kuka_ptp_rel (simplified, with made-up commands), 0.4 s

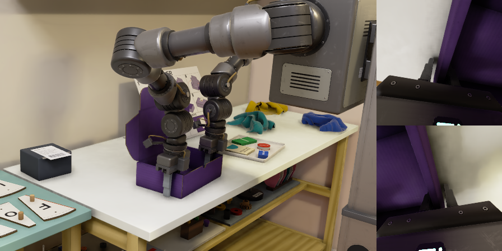R joints 79 10 -124 93 -54 -16 -11, 454 -106 817, 5 1 -100, 7 -100 0, 25. L joints 78 14 -124 98 -55 -19 -3, 437 134 816, 4 1 -100, 7 -100 0, 28. Torso joints 843. Camera -382 1250 1390, 55 -80 -26, -81 -58 6

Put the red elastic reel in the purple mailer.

R: PTP_REL {A1 5.56, A2 0.60, A3 0.85, A4 6.22, A5 -2.63, A6 2.07, A7 4.92}
R: GRIP(28.2)
L: PTP_REL {A1 5.58, A2 0.69, A3 0.77, A4 6.47, A5 -2.80, A6 2.12, A7 5.14}
SET_torso({t1 1.5})
